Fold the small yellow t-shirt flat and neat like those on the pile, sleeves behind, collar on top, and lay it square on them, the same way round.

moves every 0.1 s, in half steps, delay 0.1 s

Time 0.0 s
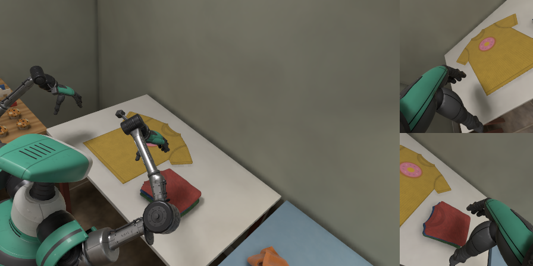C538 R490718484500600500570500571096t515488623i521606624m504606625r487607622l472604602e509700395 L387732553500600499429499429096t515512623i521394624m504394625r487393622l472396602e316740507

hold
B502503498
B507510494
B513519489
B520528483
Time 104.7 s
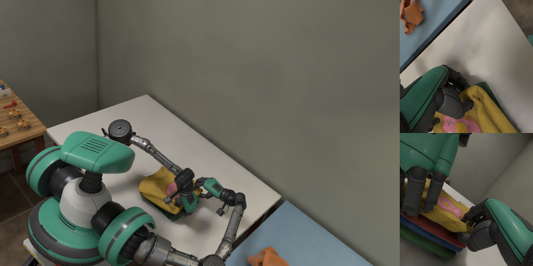C538 R550777494453580537437440550033t517525625i522572627m503572627r486574623l471576611e558762391 L528778467467583544426448542032t514475624i521427626m504428627r486424623l470425611e458717505

R500498498i500507498m501507498r501506499l501505499 L500496498t500510500i500494500m500493499r502496499l501493499
R502496498t500498499 L502494498t500501500i500499500l501496499
R504492496t500501500m500502500 L504492498
R506492496t500502500i500499500 L506492496
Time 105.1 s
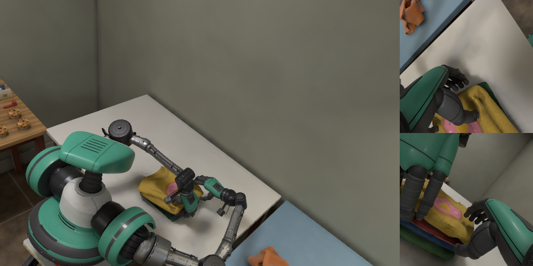C538 R550777494453580537437440550059t515509624i521584625m504583625r488583622l472585610e558762391 L529777467467583544426448542058t515490625i521417625m504417625r488417622l472415609e458717504

R504492496 L506492496500500498500
R504492496498500498500 L504492496
R504490496 L504490496498500498500
R506486496496500494500 L506486494496500496500
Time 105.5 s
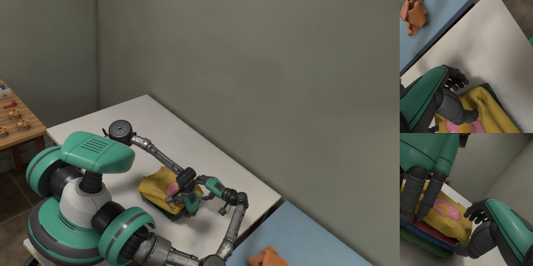C538 R551775493454581536437441550058t515510624i521583625m504583625r488583622l472585610e558761391 L530775466468584544425449542057t515489625i521417625m504417625r488417622l473415609e459716503

R508480494494500492500 L508482494494500492500
R508478492494500492500 L508478494494500490500
R508478492494500490500 L508478494492500490500
R510478494492500490500 L508478494492500492500
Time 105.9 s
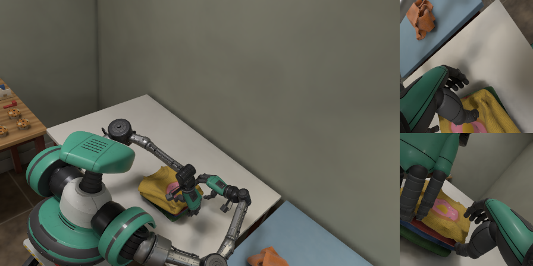C538 R553771491458584533434446552058t515510624i521583625m504583625r488583622l472585610e559759391 L532771464472587540423455544057t515489625i521417625m504417625r488417622l473415609e458716504

R510478494492500490500 L508480494492500492500
R508480494494500492500 L508480492494498490500
R508480494494500492500 L506480494494498490500
R504486496496500494500 L504486496496500494500
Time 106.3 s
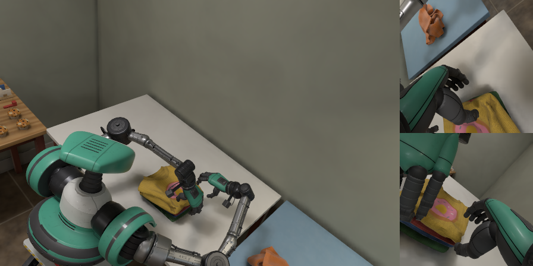C538 R555767490464589529430454555058t515510624i521583625m504583625r488583622l472585610e560756392 L534767463478591535419463546057t515489625i521417625m504417625r488417622l473415609e457715506

hold
hold
hold
R502492498498500498500t500495500i500505500m500505500r500506500l500506499 L494488502498500498500t500506500i500495500m500495500r500494500l500497500
R502486496498500496500t500489500i500511500m500511500r500511500l500510497 L486474506496498496500t500511500i500489500m500489500r500488500l500493499
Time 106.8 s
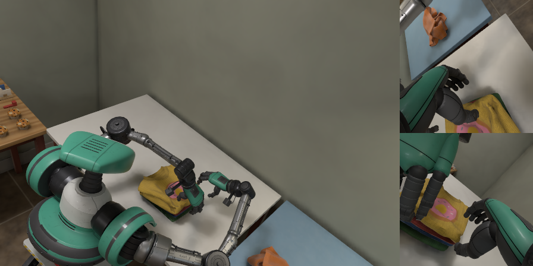C538 R556766489465590527430456556058t515510624i521583625m504583625r488583622l472585610e560755392 L534766462480592534419465547057t515489625i521417625m504417625r488417622l473415609e456715506

R502482496498500496500t500485500i500513500m500515500r500514500l500513495e502484498 L480466508494496496500t500516500i500485500m500484500r500485499l500490497
R504482494496502494500t501483499i500516500m500517500r500515500l500511495 L478462510494496496500t500517499i500484499m500483500r500487499l500488495
R506478492496502494500t501488499i500512499m500512500r500509500 L478460512492496494500t500512498i500489499m500488500r500488500l499488494e468472518
R506478492496502494500r500508499l499507496 L474460514492494494500
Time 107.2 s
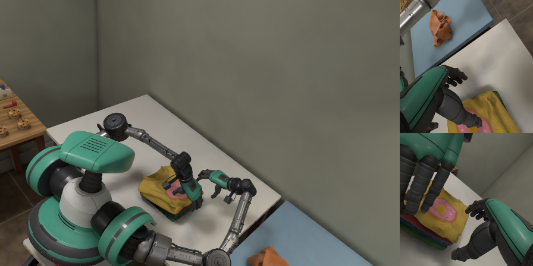C538 R556763489469591526429459557090t515494624i521599625m504600625r487599622l473598606e560752392 L531760464482594530417469546092t515506624i521399625m504400626r488401621l473403606e452713510

R506474494496502492500 L470458516492494494500
R506474492494502492500i500503499r500503500 L468458518492496494500
R506472492494502492500 L468460522492494494500l500501500
R506472492494502492500 L466464526492494494500
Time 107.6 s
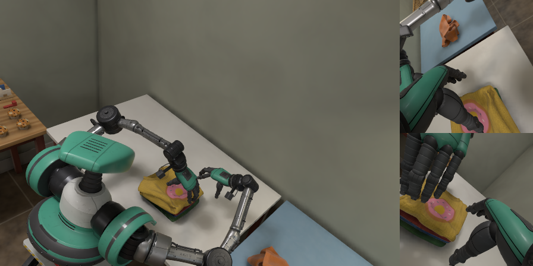C538 R558758487474594523427465559096t516488623i521602625m504606625r487607621l472602604e561749392 L525752467485596524414476545096t515513623i521396625m504394626r488393622l472395602e443709516

R506470490494502492500 L464468530492494494500l501501501
R506470490494502492500 L460468532492494496500l501501501e450494526
R506470490494502492500 L458468534494494496500
R506470490494502490500 L456466534494494496500l500499500
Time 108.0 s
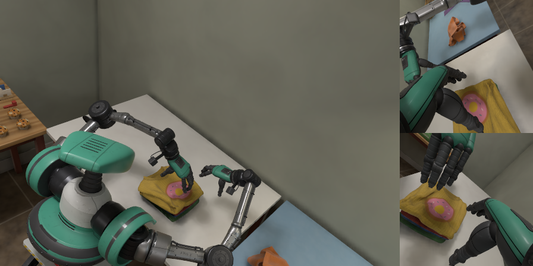C538 R560752484479596519427472562096t516488623i521604625m504606625r487607622l472602604e561746393 L518744473489598517411482542096t515513623i521396625m504394626r488393622l472396603e433709523

R506470490494502492500 L454468536494494496500l499498499
R506472490492504492500 L454470540494494496500
R506472490492504492500 L452472542494494496500
R504472488492502492500 L450474542494494496500e434506519
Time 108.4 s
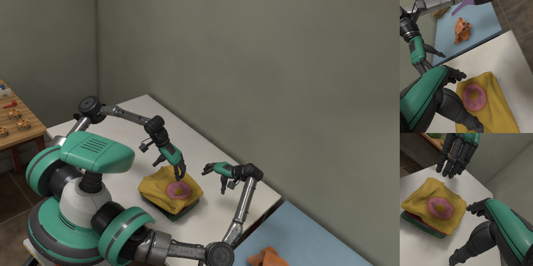C538 R561746482486598514427480565096t516488623i521604625m504606625r487607622l472602604e562743395 L509738481492599512409488539096t515513623i521396625m504394626r488393622l472397603e422710528

R504472488492502492500 L450476542494494496500
R502472488492504492500 L450478542494494496500
R504474488494504492500 L450482544494494496500
R504476488494502494500 L452484544496494496500
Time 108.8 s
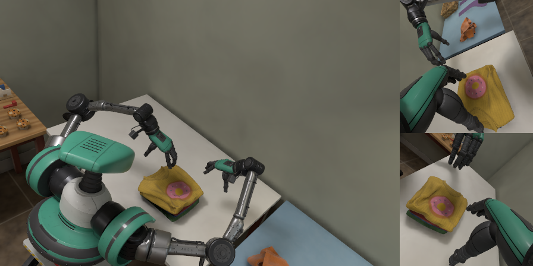C538 R562740479492599508427488568096t516488623i521604625m504606625r487607622l472602604e562740396 L498733490495600507407493535096t515513623i521396625m504394626r488393622l472397603e408712532

R504476490494502494500 L454488542496496496500
R502478490494502494500 L454490540496496498500
R500480490494502494500 L456492538496496498500e448512498
R502482490494502494500e500482504 L460494536496496498500
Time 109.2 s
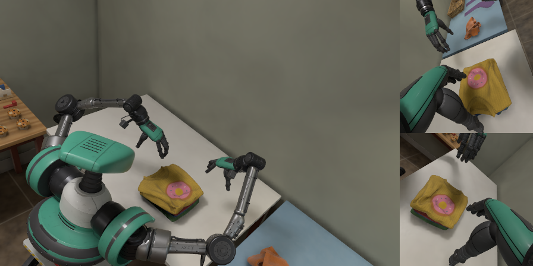C538 R563735477496600504428494569096t516488623i521604625m504606625r487607622l472602604e562737398 L489730500498600503405497532096t515513623i521396625m504394626r488393622l472397603e396717534

R502484492496502496500 L466496534496496498500
R502486492496502496500 L470496528
R502492496 L482498516498498500500
L494498506
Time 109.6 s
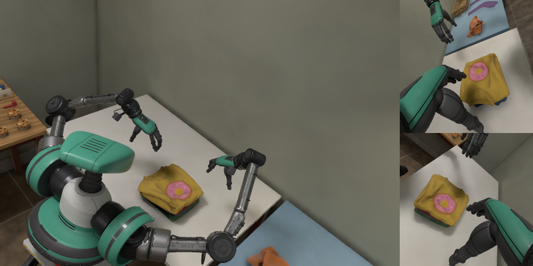C538 R564732475499600501429499570096t516488623i521604625m504606625r487607622l472602604e562734398 L482729506500600501404499530096t515513623i521396625m504394626r488393622l472397603e387719534

L500500500
hold
R498500502t499502501i500497501m500497500r500497500l500497502
R494506512500498500500t499508501i500491501m500492500r500491500l500492504
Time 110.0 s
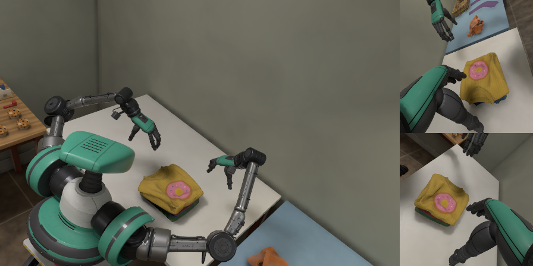C538 R564731475500600500429500571096t516488623i521604625m504606625r487607622l472602604e562734399 L481729508499600500404500529096t515513623i521396625m504394626r488393622l472397603e386720534

R490512526t500511501i500489500m500488500r500489500l500490505
R486516536500496502500t500513501i500490499m500488500r500489500l500490504
R484518542500496502500i500491499m500488500r500489500l500491502
R484522546498496500500m500489500r500489500l500495501
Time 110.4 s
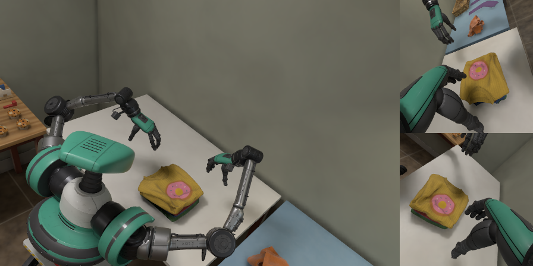C538 R562734481499600500428499569074t515502627i521591625m504592625r488593622l472590609e562734402 L481729508499600500404499529096t515513623i521396625m504394626r488393622l472397603e386720534

R484524548498494500500t500503498i500494500m500495500r500496500l500498500
R482528550500494500500t500501499i500498500m500499500r500496500
R480530554500496502500t500509500i500492500m500497500
R478532554500494502500t500502500i500498500m500498500r500498500
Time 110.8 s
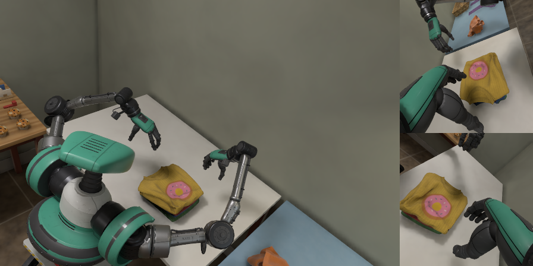C538 R558740492499600499425500566064t515506624i521584625m504585625r488585622l472586610e561736411 L481729508499600500404499529096t515513623i521396625m504394626r488393622l472397603e386720534

R479534556500494500500t500505500i500498500
R479536556500494500500t500501500i500502500e486504540
R479538556500494502500e484506540
R477540556500494502500e482506544
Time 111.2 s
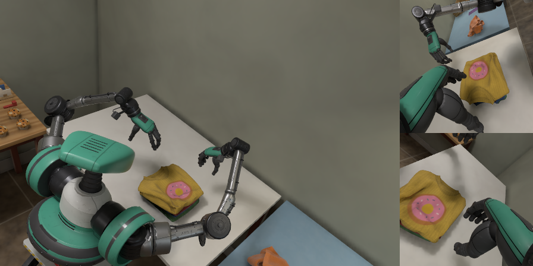C538 R554747504498600498422500563057t515511624i521582625m504583625r488584622l472586610e558737420 L481729508499600500404499529096t515513623i521396625m504394626r488393622l472397603e386720534

R477544556498494502500
R477542558498494502500
R477544560
R477544558500496500500
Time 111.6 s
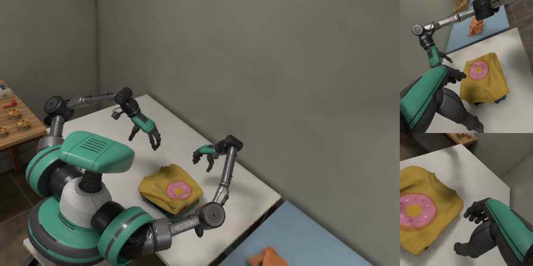C538 R549757517496600496419499559057t515511625i521582625m504583625r488584622l472586610e554739431 L481729508499600500404499529096t515513623i521396625m504394626r488393622l472397603e386719534

R476544554500494502500
R478544548498494502500
R480546542498494502500
R484546532
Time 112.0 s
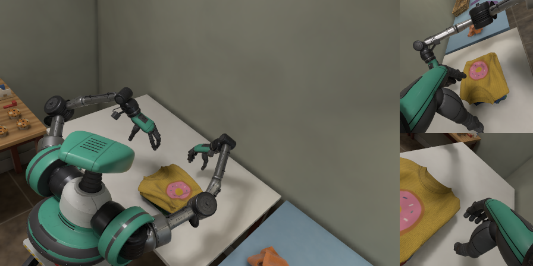C538 R545766528494600494417499556057t515511625i521582625m504583625r488584622l472586610e547740442 L481729508499600500404499529096t515513623i521396625m504394626r488393622l472397603e386719534

R486546520500496502500
R488546510
R490548506
R492546502
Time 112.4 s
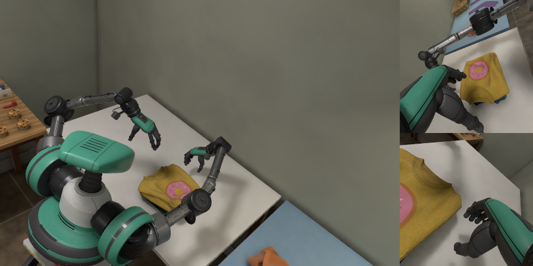C538 R542777532493600494416498554057t515511625i521582625m504583625r488584622l472586610e542743448 L481729508499600500404500529096t515513623i521396625m504394626r488393622l472397603e386719534

R492540498
R496524496
hold
R500498500
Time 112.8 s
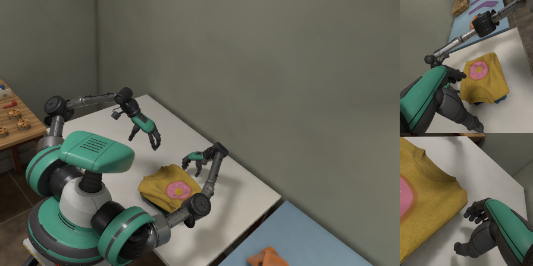C538 R541784532494600494416498554057t515511625i521582625m504583625r488584622l472586610e542748446 L481729508499600500404500529096t515513623i521396625m504394626r488393622l472397603e386719534

hold
R498498500
R494498494e512500488
R488500486
R486500484
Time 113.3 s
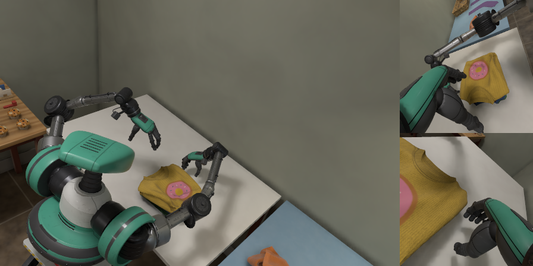C538 R540784532493600494416498554057t515511625i521582625m504583625r488584622l472586610e543748446 L481729508499600500404500529096t515513623i521396625m504394626r488393622l472397603e386720534

R486500484
R486496484
R486492484
R488490484
